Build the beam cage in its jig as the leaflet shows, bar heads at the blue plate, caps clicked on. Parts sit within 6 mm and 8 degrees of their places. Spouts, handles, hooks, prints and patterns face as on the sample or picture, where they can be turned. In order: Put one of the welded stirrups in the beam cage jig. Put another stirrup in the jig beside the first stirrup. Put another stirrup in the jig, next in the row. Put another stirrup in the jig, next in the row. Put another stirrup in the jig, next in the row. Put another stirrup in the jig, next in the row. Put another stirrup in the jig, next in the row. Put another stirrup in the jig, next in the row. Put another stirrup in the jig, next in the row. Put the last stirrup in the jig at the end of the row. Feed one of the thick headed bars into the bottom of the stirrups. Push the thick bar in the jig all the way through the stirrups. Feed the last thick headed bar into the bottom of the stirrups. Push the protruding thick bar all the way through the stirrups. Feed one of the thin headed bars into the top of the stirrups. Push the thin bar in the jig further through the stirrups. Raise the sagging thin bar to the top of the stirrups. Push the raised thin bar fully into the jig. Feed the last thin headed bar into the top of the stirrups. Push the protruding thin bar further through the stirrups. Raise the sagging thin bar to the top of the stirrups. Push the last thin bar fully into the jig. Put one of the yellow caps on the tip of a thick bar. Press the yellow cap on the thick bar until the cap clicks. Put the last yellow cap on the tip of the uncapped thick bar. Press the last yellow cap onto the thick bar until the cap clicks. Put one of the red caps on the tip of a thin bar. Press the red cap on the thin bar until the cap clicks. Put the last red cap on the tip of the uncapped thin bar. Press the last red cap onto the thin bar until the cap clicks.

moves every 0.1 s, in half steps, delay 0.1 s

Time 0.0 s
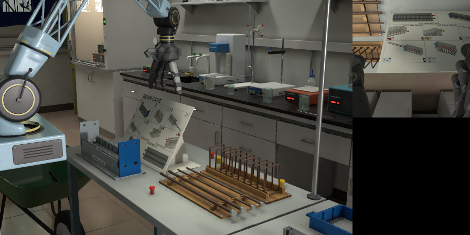C513 R491566702500600500450500587152t500408676i530590678m500590678r470590678e434447614

hold
B497500504
B489500514
B477499527
R492496501 B466499540
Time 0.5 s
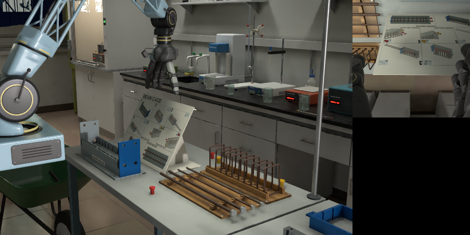C513 R485566704499600500448500585152t500408676i530590678m500590678r470590678e432447614

B457498550
B451497560
R496500499 B445497566
B442496568
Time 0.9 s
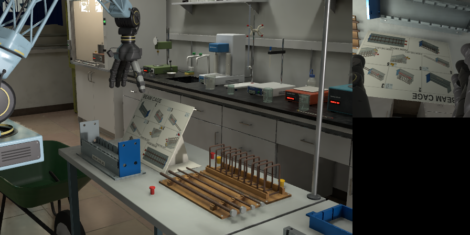C513 R444566711500600500434500575152t500408676i530590678m500590678r470590678e410447613

R500498498 B442496569
B444496566
B448497560
B454498553
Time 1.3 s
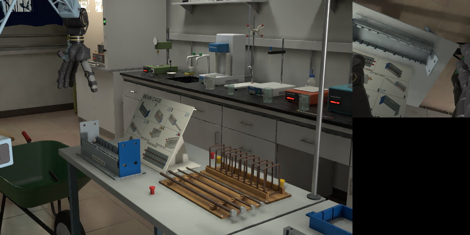C513 R387566708500600500419500559152t500408676i530590678m500590678r470590678e372447605

R504500499 B462498544
B472499534
B483499520
R506502501 B495499508
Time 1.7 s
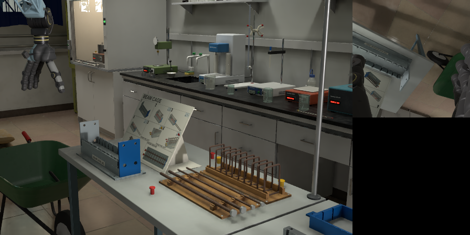C513 R363566703501600500414501550152t500408676i530590678m500590678r470590678e359447599

R508502501 B508500507
B521500516
B533500527
R496502503 B543501535
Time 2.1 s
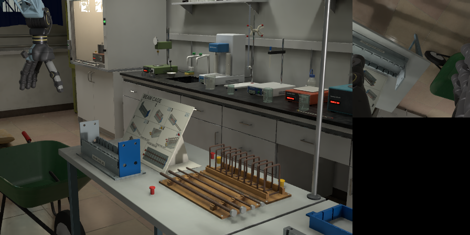C513 R361566708500600500412500548152t500408676i530590678m500590678r470590678e358447602

R498500502 B552502543
B558502546
R498500502 B563503547
B564503549
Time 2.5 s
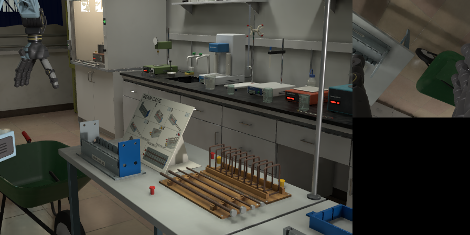C513 R345566736500600500406500535152t500408676i530590678m500590678r470590678e358447632

B563503548
B559503544
B553502539
B544502532
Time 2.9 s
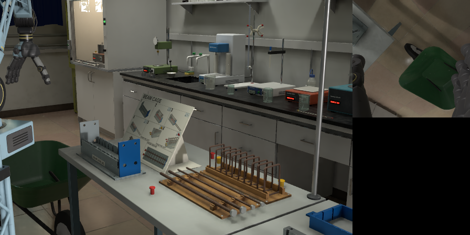C513 R329566758500600500403500523152t500408676i530590678m500590678r470590678e356447653

B534501525
R499498496 B523501516
R504498497
R504498497
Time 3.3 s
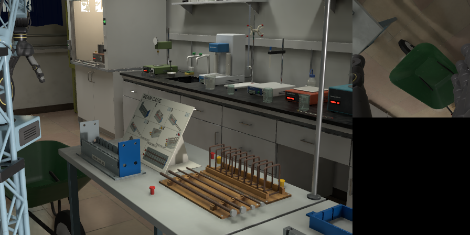C513 R319566770500600499401500516152t500408676i530590678m500590678r470590678e352447670

hold
hold
hold
Ri500502499r500502499
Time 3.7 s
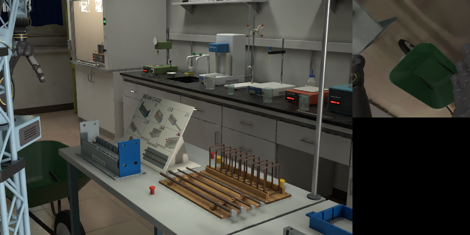C513 R320566770500600500401500516152t500408676i530590678m500590678r470590678e352447670

Ri500510495r500510495
Ri500520490r500520490
Ri500523487r500523487
Ri500524484r500524484
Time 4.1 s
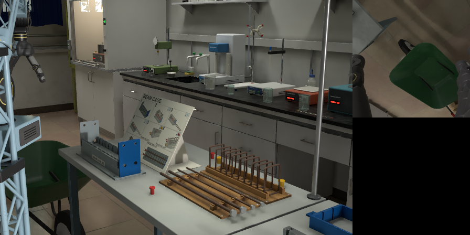C513 R320566770500600500401500516152t500408676i530604672m500590678r470604672e352447670

hold
R498498500i500511491r500511491
Ri500505496r500505496
hold
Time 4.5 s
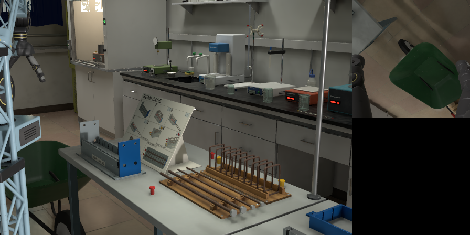C513 R320566770500600500401500516152t500407676i530623658m500590678r470623658e352447670

R509502494500502500500t500503500m500497500
R530504486500508500500t500507500m500494500
R557506478500516500500t500509500m500491500
R583506467500526500500t500510500m500490500
